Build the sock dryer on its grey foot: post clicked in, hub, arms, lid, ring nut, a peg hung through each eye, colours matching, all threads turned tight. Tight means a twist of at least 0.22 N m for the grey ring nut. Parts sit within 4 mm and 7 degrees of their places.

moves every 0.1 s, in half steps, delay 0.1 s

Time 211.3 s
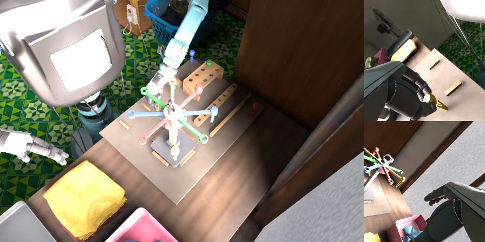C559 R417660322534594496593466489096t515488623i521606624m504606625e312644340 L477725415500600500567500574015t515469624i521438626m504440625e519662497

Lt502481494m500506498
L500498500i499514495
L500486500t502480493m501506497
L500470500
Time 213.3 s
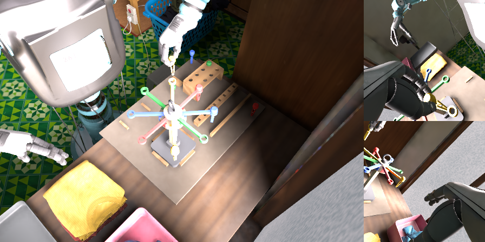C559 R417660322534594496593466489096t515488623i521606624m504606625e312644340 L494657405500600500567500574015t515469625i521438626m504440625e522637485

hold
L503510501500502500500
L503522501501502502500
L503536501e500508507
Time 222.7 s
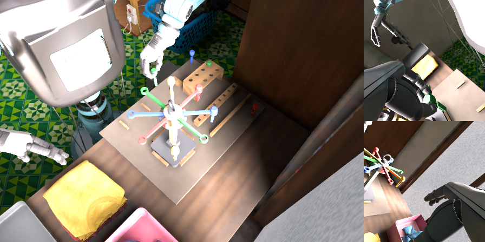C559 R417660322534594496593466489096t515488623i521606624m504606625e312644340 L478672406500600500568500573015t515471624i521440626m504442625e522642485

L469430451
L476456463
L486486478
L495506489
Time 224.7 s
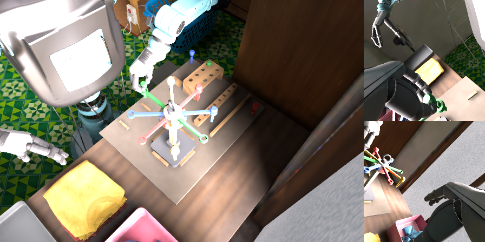C559 R417659322534594496593466489096t515488623i521606624m504606625e312644340 L471677394495600501567502574015t515471624i521440626m504443624e522644472

L500530500t502482494i499512495m501504499
L500520500t501489496i499509497
L500522500t501487496m500503499
L502520499i499509497
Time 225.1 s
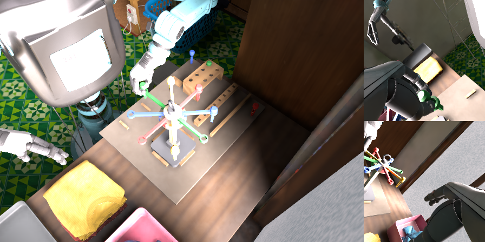C559 R417659322534594496593466489096t515488623i521606624m504606625e312644340 L471681394495600502567502574006t515465622i521444624m505445624e522646473

Lt501488497i500508497m500505499
L503516498t501487496m500504499
hold
hold
L502508499t501490497i499506498m500503499
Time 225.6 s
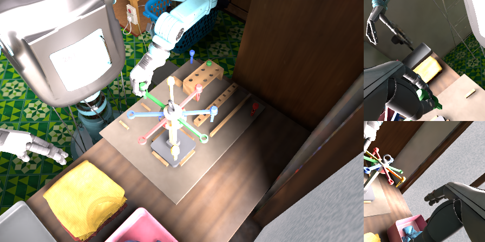C559 R417659322534594496593466489096t515488623i521606624m504606625e312644340 L470682394496600501567502574003t516464622i522446624m504445623e522647473

L502502499500500500500t500497499i500502499m500501500
L501502497t500501500i500499500m500499500
L501500497t500501500i500499500
L502492499t500502500i500498500m500497500e500488500
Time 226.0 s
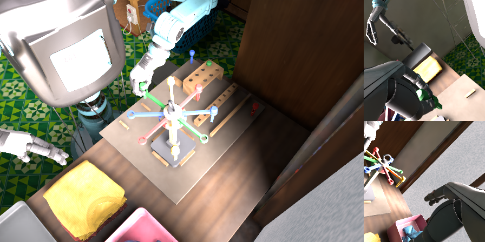C559 R417660322534594496593466489096t515488623i521606624m504606625e312644340 L470682394496600501567502574005t516465622i522445624m504445624e522647473

L502480499t500503500i500497500m500497500
L502464499t500507500i500492500m500492500
L500458500t500514502i500484501m500484501
L502460499t500515502i499483501m500483501
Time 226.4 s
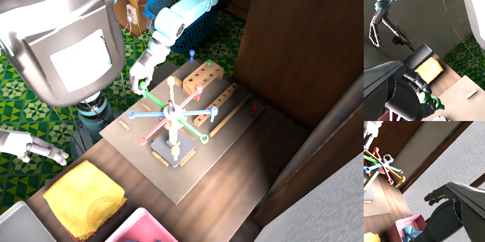C559 R417660322534594496593466489096t515488623i521606624m504606625e312644340 L471677394496600501567502574019t515471623i522437624m504437624e522644472

L500470500t500509501i499490500m500491501
L500482500t500501500i499498500m500499500
L500494500t500497500i500502500m500502500
hold
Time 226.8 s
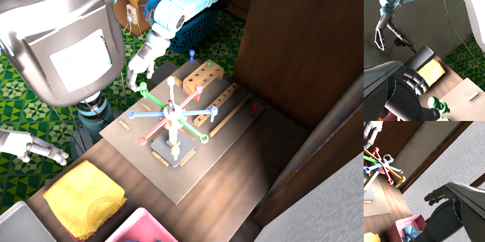C559 R417660322534594496593466489096t515488623i521606624m504606625e312644340 L471672394496600501567502574041t515481624i521425625m504426625e522641472

hold
L501504497502500496500
L498506494502500492500
L498510497
L499516498501500497500
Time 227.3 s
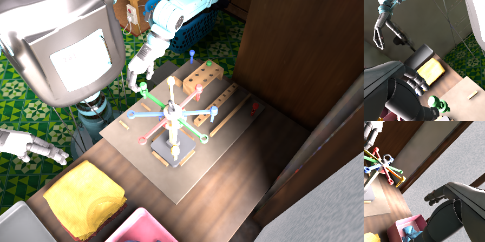C559 R417660322534594496593466489096t515488623i521606624m504606625e312644340 L471672393498600502567500574037t515479624i521427625m504427625e522641470

L500518500
L500514500
L500508500
L500504500
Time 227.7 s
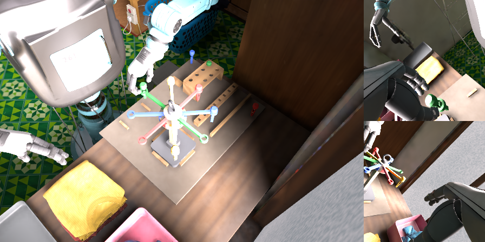C559 R417660322534594496593466489096t515488623i521606624m504606625e312644340 L471675393499600502567499574037t515479624i521427625m504427625e522642470

hold
Lt500498500i500502500m500502500
Lt500496500i500504500m500504500
Lt500496500m500504500
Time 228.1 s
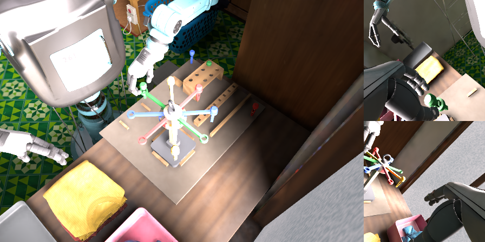C559 R417660322534594496593466489096t515488623i521606624m504606625e312644340 L471676393499600502567499574035t516478624i521428625m504428625e522642470

Lt500496500i500504500m500504500
Lt500496500i500504500m500504500
Lt499496500i500504500m500504500
Lt499496500i500504500m500504500
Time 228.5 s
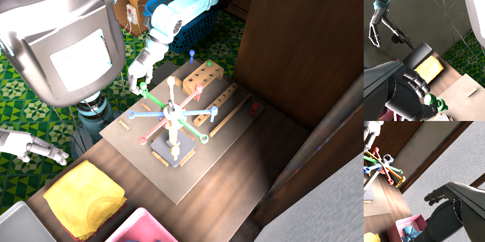C559 R417660322534594496593466489096t515488623i521606624m504606625e312644340 L471676393499600502567499574025t516473624i521433625m504433625e522642470

Lt500498500i500504500m500504500
Lt500501500i500504500m500504500
Li500504500m500504500
Li500499500m500504500
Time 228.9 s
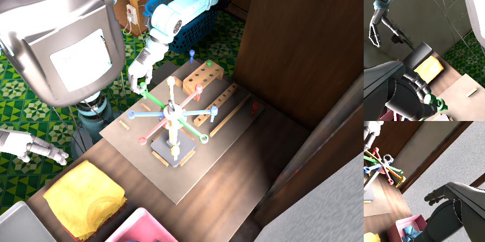C559 R417660322534594496593466489096t515488623i521606624m504606625e312644340 L471676393499600502567499574020t515473625i521437625m504438625e522642470

Lm500504500
Lm500504500
Lt500498500i500501500m500499500
Lt500492498i500504499m500501499
Lt501489498i500506499m500502499
Li500506498m500504498
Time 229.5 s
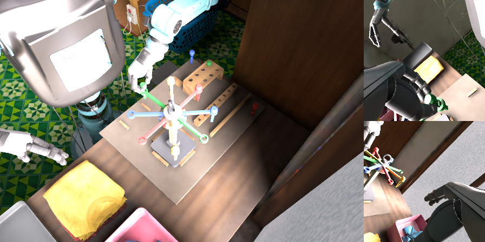C559 R417660322534594496593466489096t515488623i521606624m504606625e312644340 L471676393499600502567499574017t515471624i521438625m504441625e522642470

Lt501489497i499507498
Lt501488496i499508497m500505498
Lt501487496
Lt501486496i500509497m501505498
hold
Lt501485496i499510497
Li499510497m500505498
L498500501497500499500t501484496
L497500502494500499500t501484495m500506498
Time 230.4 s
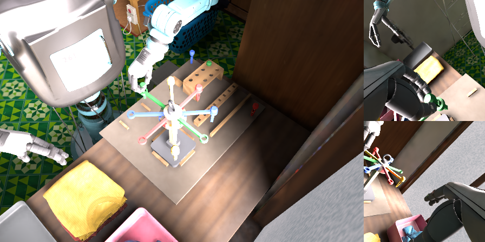C559 R417660322534594496593466489096t515488623i521606624m504606625e312644340 L471676393499600502567499574015t515470624i521439625m504442625e522642470

L497504502
L498508501t501483495i499511497
L500516500i499511496
L500522500t502481494i499512496
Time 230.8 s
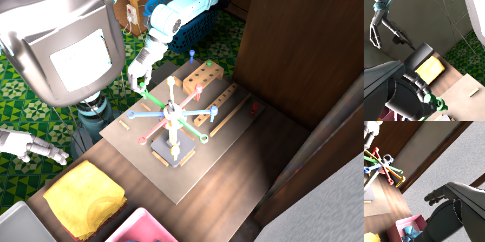C559 R417659322534594496593466489096t515488623i521606624m504606625e312644340 L470676393500600500567500574014t515470624i521439625m504442625e522643471

L500528500i500512496
L500532500
L501530502
L501528502
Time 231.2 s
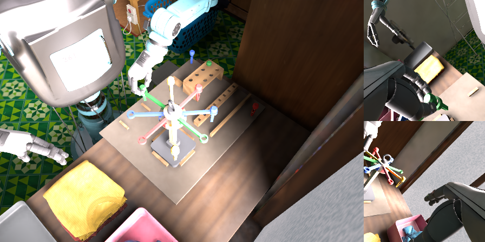C559 R417660322534594496593466489096t515488623i521606624m504606625e312644340 L470680393500600499567500574014t515470624i522439625m504443625e522644471

L500524500
L500520500
hold
hold
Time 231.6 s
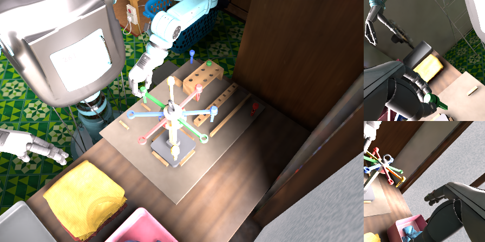C559 R417660322534594496593466489096t515488623i521606624m504606625e312644340 L470682393500600499567500574014t515470624i522439625m504443625e522646472

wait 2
L504508502
L506502506
L507502507
L507504507
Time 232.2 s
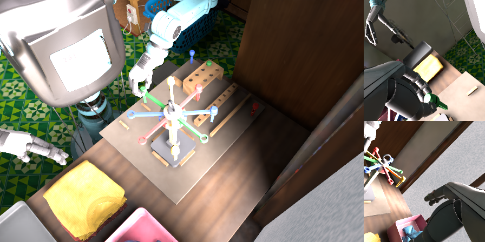C559 R417660322534594496593466489096t515488623i521606624m504606625e312644340 L471682394500600500567500574014t515470624i522439625m504442625e522646472

hold
hold
L499504498
L498504497t502486496i499509497m500505498
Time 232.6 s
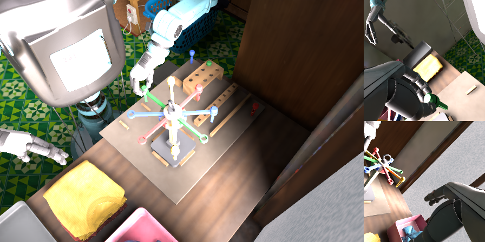C559 R417659322534594496593466489096t515488623i521606624m504606625e312644340 L471681394500600500567500574014t515470624i522439625m504442625e522646473

L498504497t501495499i500503499m500502499
Lt500501500i500499500m500499500
Lt500501500i500498500m500498500
Lt500501500i500498500m500498500
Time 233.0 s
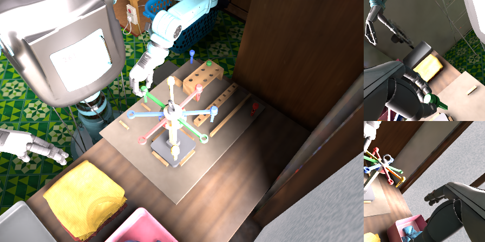C559 R417660322534594496593466489096t515488623i521606624m504606625e312644340 L471682394500600500567500574016t515471624i522438625m504442625e522646472

Lt500501500i500498500m500497500
Lt500505500i500495500m500493500
Lt500507500i500494500m500490500
Lt501504500
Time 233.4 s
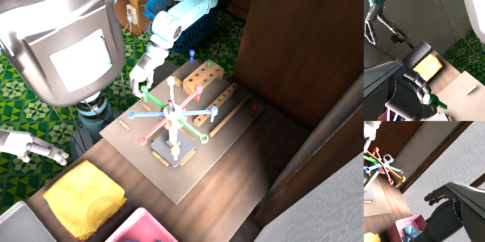C559 R417660322534594496593466489096t515488623i521606624m504606625e312644340 L471682394500600500567500574023t514474624i522435625m504438625e522646472

Lt501500500i499498500
L500498500t501500500i499497500m500497500e501492502
L500486500t500502500i499497500m500497500
L502472503t500502500i500497500
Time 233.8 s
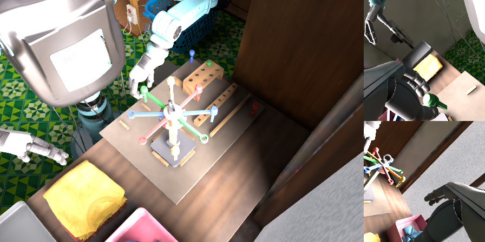C559 R417660322534594496593466489096t515488623i521606624m504606625e312644340 L471682394500600500567500574033t515477624i521430625m504430625e522645472

L510464515
L522468533500498500500
L539488563500496500500
L554512589500494500500
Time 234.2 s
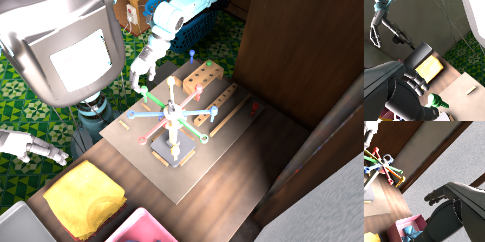C559 R417660322534594496593466489096t515488623i521606624m504606625e312644340 L473675397500600500567500574037t515479624i521427625m504427625e522642476

L562534600500492500500
L563548602501490502500
L564558599501488502500
L567562597502488499500
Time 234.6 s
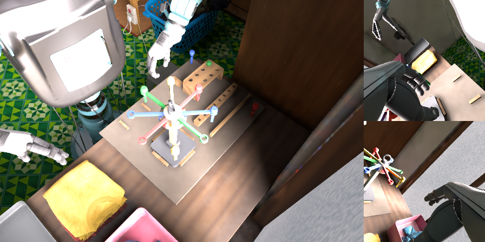C559 R417660322534594496593466489096t515488623i521606624m504606625e312644340 L485681417500600499562501578037t515479624i521427625m504427625e520646503

L574564593502488499500
L578564588502488499500
L582562583502488499500
L587560579502490499500
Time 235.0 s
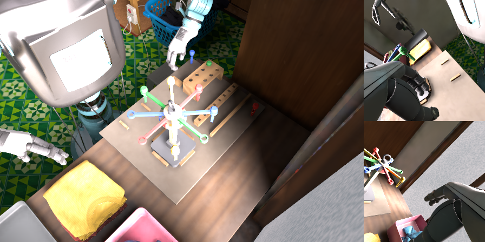C559 R417660322534594496593466489096t515488623i521606624m504606625e312644340 L500695437500600499555501584037t515479624i521427625m504427625e508644526

L593556578500490500500
L593554575500490500500
L588548567502492499500
L575540555
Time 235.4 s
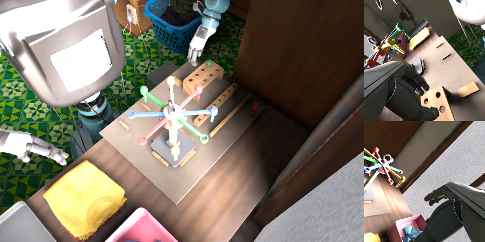C559 R417660322534594496593466489096t515488623i521606624m504606625e312644340 L519707454499600499548501588037t515479624i521427625m504427625e501641534

L553530539501498497500
L533518524
L515508512502498499500
hold
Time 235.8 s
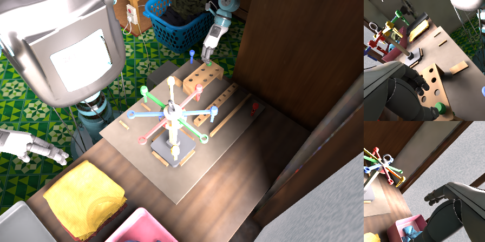C559 R417660322534594496593466489096t515488623i521606624m504606625e312644340 L531713463500600499546501589037t515479624i521427625m504427625e502642534

hold
hold
hold
L501512497
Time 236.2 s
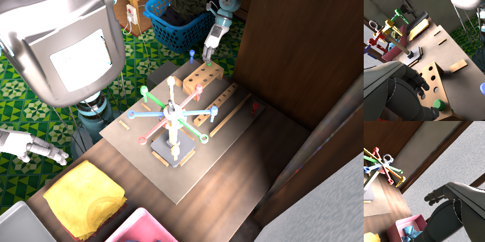C559 R417660322534594496593466489096t515488623i521606624m504606625e312644340 L532714464500600500546500589037t515479624i521427625m504427625e502642533

L501524497
L501534497
L499538498
L499534498
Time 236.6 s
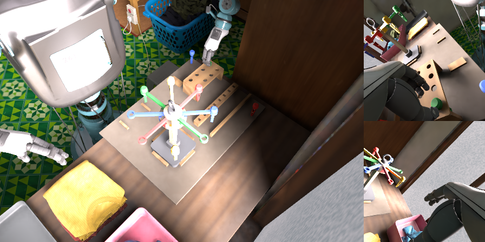C559 R417660322534594496593466489096t515488623i521606624m504606625e312644340 L532718463500600500545500589037t515479624i521427625m504427625e503643532

L500524500t500496500i500502500m500502500
L500512500t500494500i500504500m500505500
Li500504500
Lt500495500i500504500m500505500
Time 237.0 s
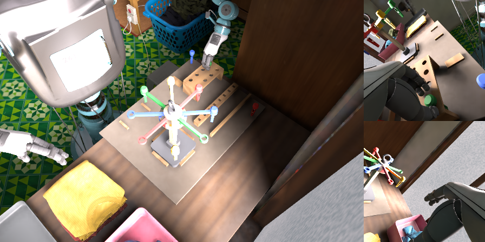C559 R417660322534594496593466489096t515488623i521606624m504606625e312644340 L532723463500600500546500589033t515477625i521429625m504429625e504644531

Lt500495500i500504500m500505500
Lt500494500i500504500m500505500
Lt500494499i500504500m500505500
Lt500493499i500504500m500505500
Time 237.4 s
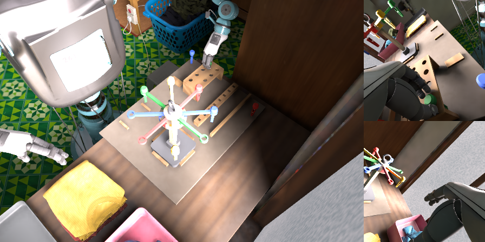C559 R417660322534594496593466489096t515488623i521606624m504606625e312644340 L532723463500600500545500589024t515474625i521434625m504436625e504644531

Lt500498499i500504500m500505500
Lt500499500i500504500m500505500
Lt500498500i500501500m501500500
Lt501489498i500504499m501501499
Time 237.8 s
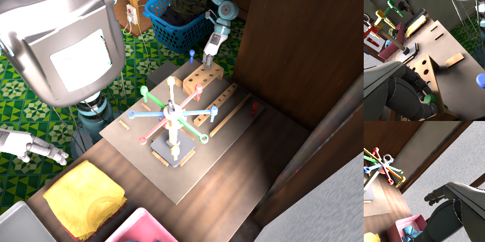C559 R417660322534594496593466489096t515488623i521606624m504606625e312644340 L532723463500600500546500589018t515472625i521438625m504441626e504644531

Lt501482495i499508497m500503498
Lt502478493i499511496m500506497
hold
Lt502479493i500512495m500507497
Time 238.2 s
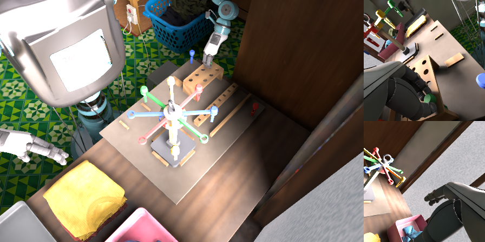C559 R417660322534594496593466489096t515488623i521606624m504606625e312644340 L532723463500600500546500589015t515470624i521439625m504441625e504644531

L499498498i500512496
L499486498i499512496
L499470498
L499450498
